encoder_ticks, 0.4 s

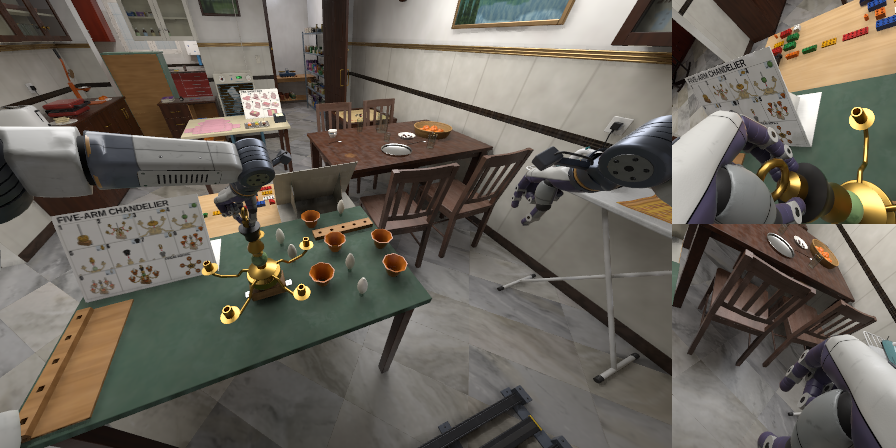R joints 100 80 -82 110 70 -74 41, 541 -419 1179, 9 -2 -100, 98 -17 9, 26, tips 15 18 124, 15 76 125, 7 43 74, -10 40 66, -21 39 59. L joints 116 33 -120 95 76 -89 115, 610 241 1099, 0 2 -100, -56 -83 -2, 21, tips 15 -28 124, 24 -63 125, 6 -63 125, -10 -43 56, -22 -42 51. Torso joints 757. Base. Head 0 40. Camera 135 0 1478, 77 0 -64, 0 -100 0
3186,2959,1112,3305,2849,1212,2519,26,15,18,124,15,76,125,7,43,74,-10,40,66,-21,39,59,3365,2422,679,3128,2908,1034,3355,21,15,-28,124,24,-63,125,6,-63,125,-10,-43,56,-22,-42,51,757,0,0,2048,2047,2500

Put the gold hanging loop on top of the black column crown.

3186,2958,1112,3305,2849,1211,2520,27,15,18,124,15,76,126,7,43,74,-10,41,66,-22,39,60,3364,2436,679,3143,2894,1054,3332,6,16,-42,120,23,-57,123,6,-56,122,-10,-43,56,-21,-42,51,756,0,0,2048,2047,2500
